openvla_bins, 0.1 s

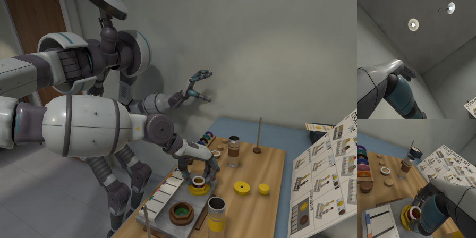R 66 200 684, 10 90 41, 98 -17 14, 38, tips 21 29 153, 33 87 155, 9 88 155. L 160 -170 1094, 87 17 -47, 8 88 48, 119, tips 21 14 152, 30 -130 154, 6 -130 154. Base. Camera 543, -5 -91 -40

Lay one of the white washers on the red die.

128 128 128 128 128 128 50 128 128 128 128 128 128 128 128 128 128 128 128 128 128 128 255 128 128 128 128 128 128 128 128 128 128 128 128
